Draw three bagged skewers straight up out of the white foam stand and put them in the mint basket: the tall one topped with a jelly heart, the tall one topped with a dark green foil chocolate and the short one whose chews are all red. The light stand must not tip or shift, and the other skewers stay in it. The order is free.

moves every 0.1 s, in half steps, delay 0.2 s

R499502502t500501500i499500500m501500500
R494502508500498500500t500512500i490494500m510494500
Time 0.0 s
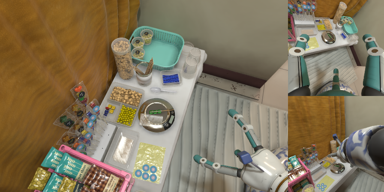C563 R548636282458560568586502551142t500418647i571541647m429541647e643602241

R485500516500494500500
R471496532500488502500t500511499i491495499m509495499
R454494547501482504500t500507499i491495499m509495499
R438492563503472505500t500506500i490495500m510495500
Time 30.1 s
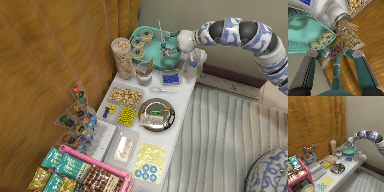C563 R518679396430565528429431484011t500483647i509507644m491507644e621671367

R509586551488494445500
R502572534484494446500
R497562521485494450500
R496558516486496452500
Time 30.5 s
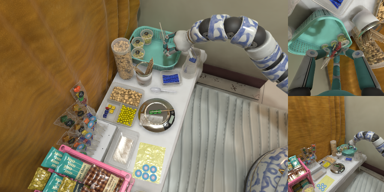C563 R520694406449582524414452482011t500483647i509507644m491507644e612665370

R495552512487496456500
R496550507488496462500
R494546508489496466500
R495548503490496469500
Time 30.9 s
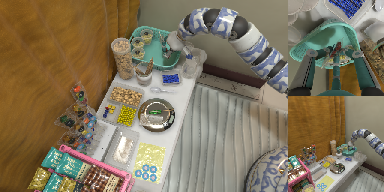C563 R520703409470594516406472482011t500483647i509507644m491507644e597655367

R494546501493496471500
R495546497494498475500
R499542494495498479500
R499532496496498484500
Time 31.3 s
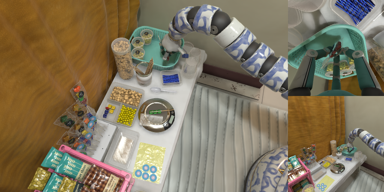C563 R520711410485598511403487481011t500483647i509507644m491507644e583646363

hold
hold
Rt500511495i504495500m496495500
Rt500509496i505497501m495497501
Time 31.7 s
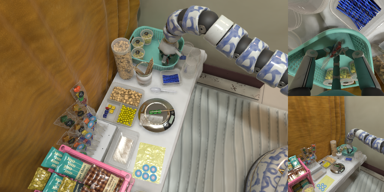C563 R520715410491599509402493480011t500483647i509507644m491507644e578641363

hold
Rt500507497i503498501m497498501
Rt500503499i501499500m499499500
Rt500499500i500500499m499500500
Rt500497500i502501500m498501500
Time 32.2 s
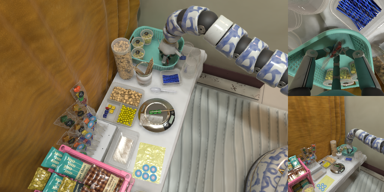C563 R520715410491599509402493480012t500483647i510507645m490508644e578641363

Rt500495499i505502500m495502500
Rt500495499i509504501m491503501
Ri508503502m492503502
Rt500499500i506502502m494502502
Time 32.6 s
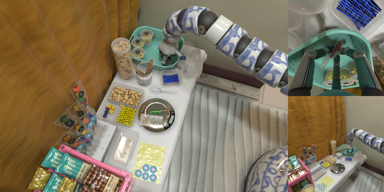C563 R520715410491599509402493480018t500479647i512509644m488509644e578641363

hold
Rm498500501
R500498500i501500501
hold
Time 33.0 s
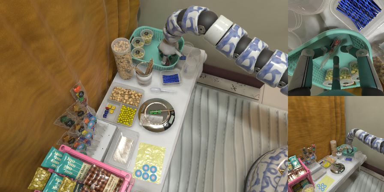C563 R520715410491599509402493480029t500476647i519511646m481511646e578641363

hold
hold
hold
R500488498
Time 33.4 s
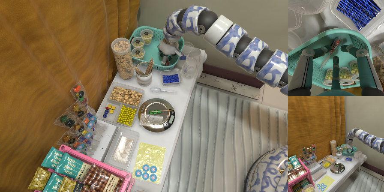C563 R520715410491599509402493480030t500477647i520511647m480511646e578641363

R501474498
R501450498e500472494
R501434498501500504500e498452484
R501434496503500512500e517468477
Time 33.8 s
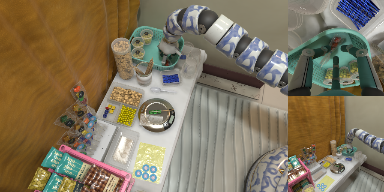C563 R520713410492599509402493480030t500477647i520511647m480511647e578640362

R502446491507500519500
R504456491508500525500
R503458489509500529500
R503458487509500529500t500495500i504503500m496503500
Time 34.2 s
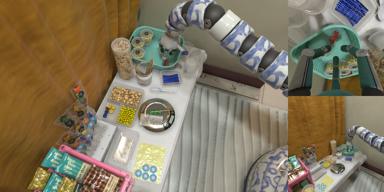C563 R520704409485598510403487480030t500477647i520511647m480511647e583638359

R501464487509500529500
R501470487509498527500t500496500e577526501
R498470490509498527500m498501500e576522506
R499472490509498527500e580528521
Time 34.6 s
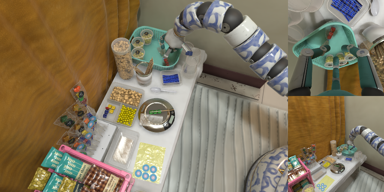C563 R520697408470594516406473480038t500472647i523514647m477513647e596644359

R499474490507500527500e584536539
R499476488507500529500e586540546
R495474481509498535500e593544549
R494472477510498539500e600548545
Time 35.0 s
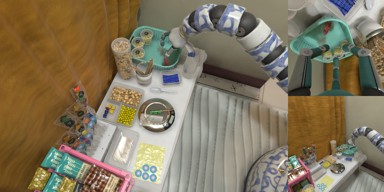C563 R520692406456587520411460478040t500472647i524514647m476514647e609649363

R493468471511498543500e595548540
R479456458505498544500
R461442442496498542500
R434436426478498536500
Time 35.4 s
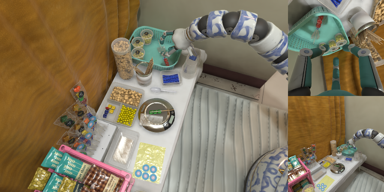C563 R518686403439575525421444475040t500472647i524514647m476514647e623656369

R405434410458498531500
R387450403440496525500
R378464399430496524500
R376476399425496523500e394534479
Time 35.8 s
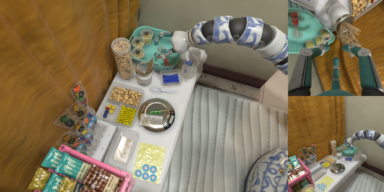C563 R506676390425564516434427483040t500472647i524514647m476514647e617657368

R376480401423496523500
R374482400423496523500
R366478394421496524500
R372486394431496521500
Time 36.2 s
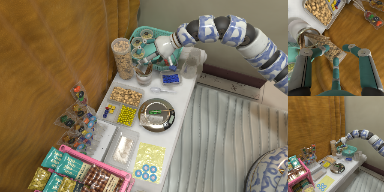C563 R487672374418556489443419514040t500472647i524514647m476514647e601661364

R376490401441498519500
R392500414458498513500
R405508425475500508500
R419518440
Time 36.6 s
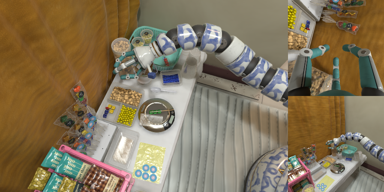C563 R466669357413538469451424543040t500472647i524514647m476514647e585662356

R427530446
R440532459
R453524469
R472522480
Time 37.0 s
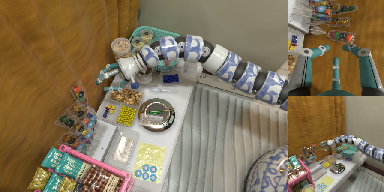C563 R452671347412533466453426549040t500472647i524514647m476514647e576659349

R485512489500500500500
hold
hold
hold
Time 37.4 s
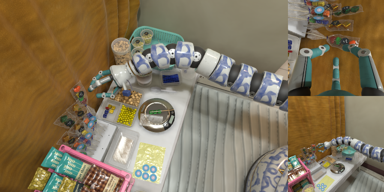C563 R448674343412533466453426549040t500472647i524514647m476514647e573658347

hold
R495508497t500499500i502500500m499501500
R490518492498502500500
R482530486497504503500
R478534479495504505500m499500500
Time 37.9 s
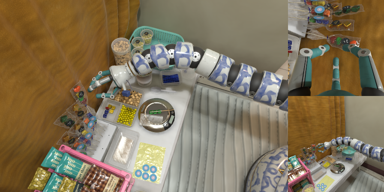C563 R447675343412533466453426549041t500471647i525514647m475514647e572658347

R475526475
R476514477
R476502471
R479496474
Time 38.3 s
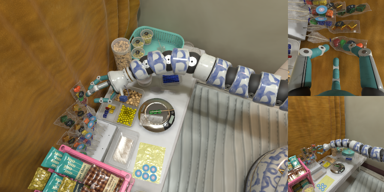C563 R444680340411530467456427552043t500471647i526514647m475515647e570658344

R481492474
R484492477t500505500i494497500m504498500
R490496484
Rt500505500m504498500
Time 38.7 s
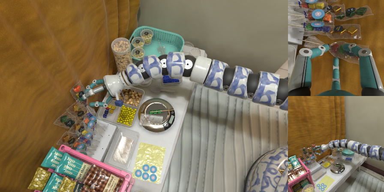C563 R440679336411530467456427552043t500471647i526514647m474515647e567655342

R500500498t500505500i494497499m505497500
R504500501500500502500t500505500i494497499
R506502500501500504500t500505500m505497500
R506502500501502506500t500505500i499500500m500500499
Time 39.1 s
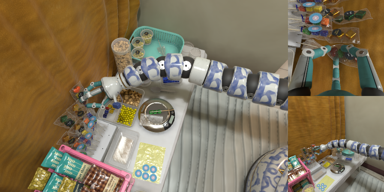C563 R439679334411530467456427552029t500478647i519511647m479512647e567655341

R504502501502502508500t500505500m499501500
Rt500505500
R502498501t500505500
Rt500505500
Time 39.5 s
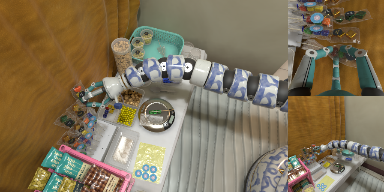C563 R440679334410528468458425551024t500484647i518510647m480512647e568659341

Rt500505500
Rt500505500
Rt500506500
R500500500t500506500
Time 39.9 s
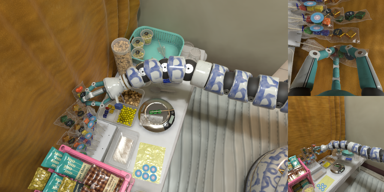C563 R440679334409527468459424551021t500489647i518510647m479513647e569659341

Rt500503498i495497498m505497498
Ri494497498m506496498
R500498500t500501497i493496497m507495497
R500496500i495498498
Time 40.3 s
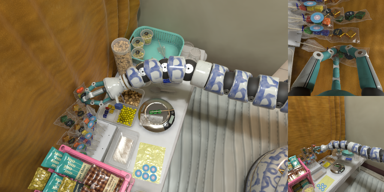C563 R440679334409527468459424551017t500494647i517510647m479513647e569659341

R500494500t500502499
R500490502i497500499
R500488502500500502500
R501484504
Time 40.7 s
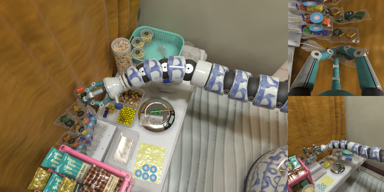C563 R440678334409527468459424551015t500493646i515508646m480511646e569659341

R500486502
R500488502
hold
hold
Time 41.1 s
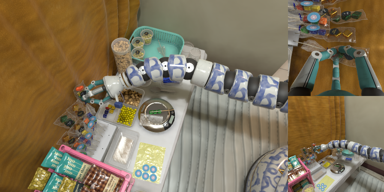C563 R440676335409526468460424551015t500493646i515508646m480511646e569659341

hold
R500494502t500503499i496499498m505496498
R500488502m506495498
R501482504500500502500t500503498i496498498m506495497
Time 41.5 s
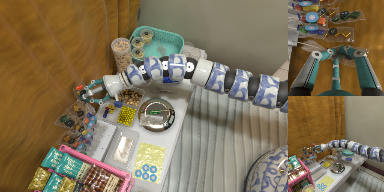C563 R440675335409526468460424551015t500493646i515508646m480511646e569658341

R500482502
R500482502
R500480502i497499499
R501480504
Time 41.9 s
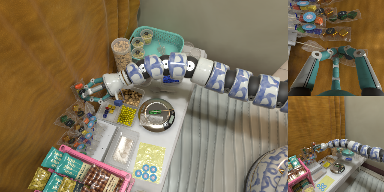C563 R440673336409526468460424551013t500493646i513506645m481510646e569658341

R501480504
R501482504
R502484501
R502482500
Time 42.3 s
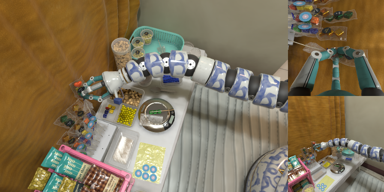C563 R441670336409526468461423551012t500493645i511506644m481510646e569656342

R504480499
R504478499500500502500t500503499i500499499
R506482499
R504490499
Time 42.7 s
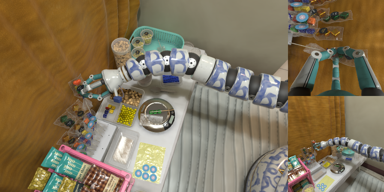C563 R441667336409526468461423551011t500493645i511505644m481510646e569656342

Ri498501500
hold
hold
R502486500i499500499m506495497
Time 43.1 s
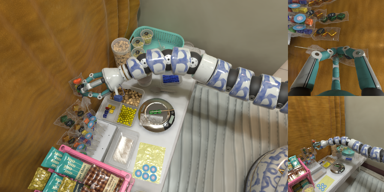C563 R441665336409525468461423551011t500493646i511505644m481510646e570656341

R504472501t500504498i498499499
R512456505m507496497
R522444513i499499499
R541434531
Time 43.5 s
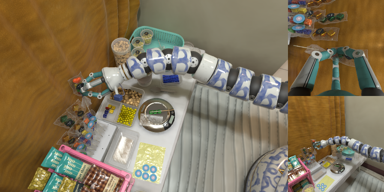C563 R442663336409525468461423551011t500493646i510505643m481510646e570655342

R562432548504498499500
R587430552520490497500
R608422551538482495500
R618424544553472491500
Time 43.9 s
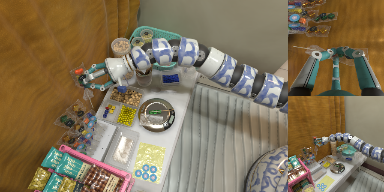C563 R449652341409526468461423550010t500493646i510504643m481511646e575654347

R622424541564468490500e549426570
R627430544569466489500
R634444557571466488500
R636470575569470487500i499498499
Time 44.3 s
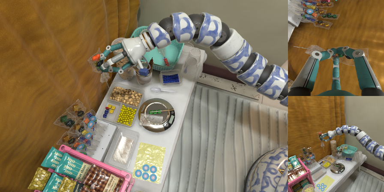C563 R467640349414539466453414520010t500493646i510504643m481511646e584645358

R633504592566476485500
R614534599570480484500i498501500m507494497
R593558598574482483500
R572570589578484482500
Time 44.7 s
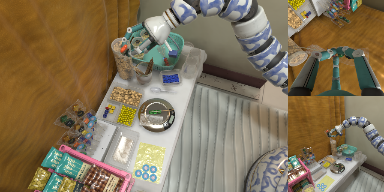C563 R489637361422556473448417480010t500493646i510503643m481511646e595639369

R559576586578486482500
R550578576578486482500
R546574575580486484500
R543572572580486484500i499499499m506495497
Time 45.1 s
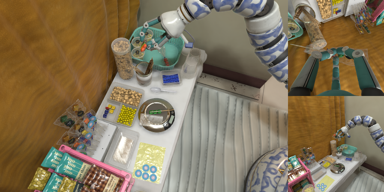C563 R501648376428569493445438444010t500493646i510504643m481510646e601642370

R543574574579486484500
R545580573578486482500e559552481
R546582577577488485500i498501500m507495497
R547592581575488485500
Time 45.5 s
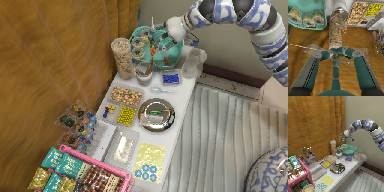C563 R508660389434572520447473420010t500493646i510504643m481510646e608649367

R548600583568488485500
R541608582548488478500
R532608579525490467500
R520610569507492455500
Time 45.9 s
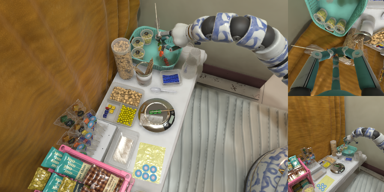C563 R516675403437565543452511413010t500493646i510504643m481510646e619660366

R509612560497494445500i498499499m506495497
R500604541495494446500
R498596525494496450500e389512468
R497578511494496460500i498501500m507495497
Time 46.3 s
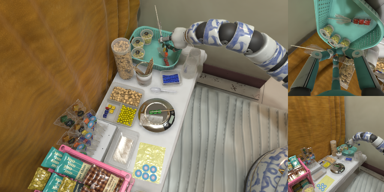C563 R519693415452576544462527412010t500493646i510504643m481510646e610661363

R497566505497498470500
R494548501497498478500
R498542499498500484500
R498528499499500490500i498500498
